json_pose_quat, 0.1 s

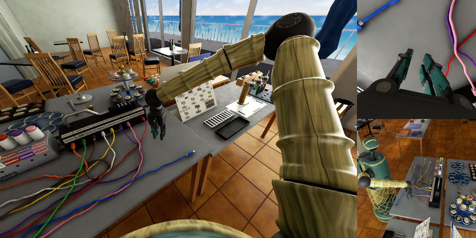R 662 -31 906, 0 0 -100, 47 88 0, 28. Base. Camera 134 -20 1425, 76 -17 -62, -22 -97 0
{"arm": {"position": [0.662, -0.031, 0.906], "rotation": [0.002, 0.244, 0.970, 0.000], "gripper": 0.028}, "base": [0.000, 0.000, 0.000]}

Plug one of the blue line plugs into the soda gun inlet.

{"arm": {"position": [0.635, -0.063, 0.907], "rotation": [-0.003, 0.324, 0.946, 0.000]}}
